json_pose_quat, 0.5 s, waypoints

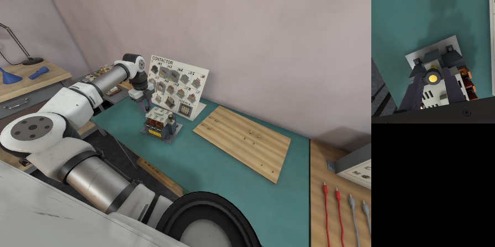R 648 385 135, 0 0 -100, 97 -26 0, 32. Base. Head 20 47. Camera 245 27 552, 64 23 -73, 34 -94 0
{"arm": {"position": [0.648, 0.385, 0.135], "rotation": [0.000, -0.794, -0.608, 0.001], "gripper": 0.032}, "base": [0.000, 0.000, 0.000], "head": [0.345, 0.820]}

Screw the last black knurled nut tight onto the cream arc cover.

{"arm": {"position": [0.649, 0.385, 0.136], "rotation": [0.000, -0.381, -0.925, 0.001]}}
